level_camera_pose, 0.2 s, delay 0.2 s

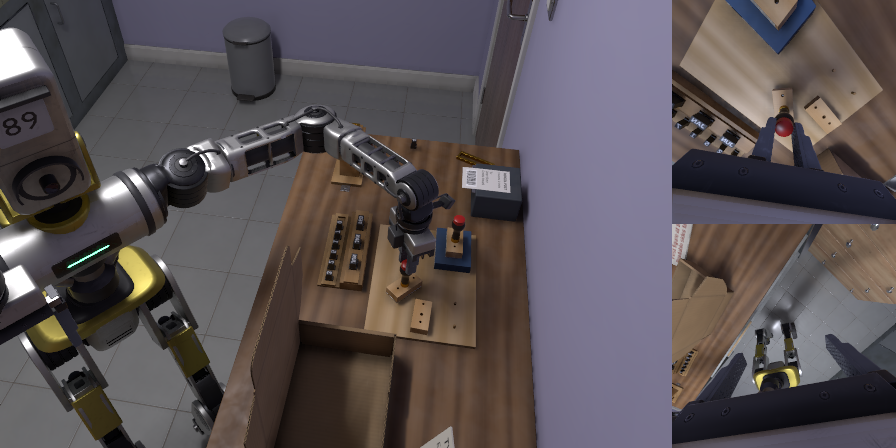R -364 608 348, 0 100 0, -75 0 -66, 110. L 145 951 781, 0 100 0, 35 0 -94, 23. Base. Camera 1057, 0 73 68, 100 0 0
R409652337500600500425500434110 L536738445500600500535500406023 B500500500

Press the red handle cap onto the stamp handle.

L536736445500600500535500406000
